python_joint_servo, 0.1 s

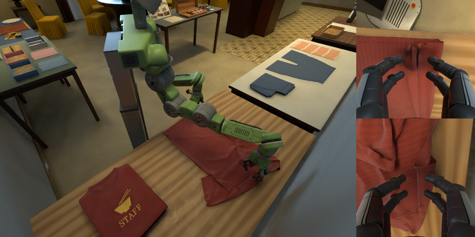R joints 46 32 53 14 43 -123 66, 473 -609 869, 0 0 -100, 35 -94 0, 35, tips 19 -26 147, 18 25 147, -18 25 147, -18 -25 147. L joints -51 -29 88 55 62 -151 -34, 316 -98 870, 0 0 -100, 85 53 0, 45, tips 18 30 147, 18 -31 147, -18 -31 147, -18 30 147. Torso joints 647. Base. Camera 20 -947 1694, 14 69 -71, 98 -21 -2
right.servo_j([0.808, 0.559, 0.917, 0.253, 0.743, -2.146, 1.150])
right.gripper.move(0.035)
right.move_thumb(0.019, -0.026, 0.147)
right.move_index(0.018, 0.025, 0.147)
right.move_middle(-0.018, 0.025, 0.147)
right.move_ring(-0.018, -0.025, 0.147)
left.servo_j([-0.898, -0.500, 1.531, 0.962, 1.091, -2.634, -0.588])
left.gripper.move(0.045)
left.move_thumb(0.018, 0.030, 0.147)
left.move_index(0.018, -0.031, 0.147)
left.move_middle(-0.018, -0.031, 0.147)
left.move_ring(-0.018, 0.030, 0.147)
torso.move(0.647)
base.move(0.000, 0.000, 0.000)

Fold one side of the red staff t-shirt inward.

right.servo_j([0.811, 0.570, 0.874, 0.262, 0.722, -2.110, 1.124])
right.gripper.move(0.034)
left.servo_j([-0.898, -0.498, 1.530, 0.961, 1.091, -2.634, -0.588])
left.move_ring(-0.018, 0.031, 0.147)
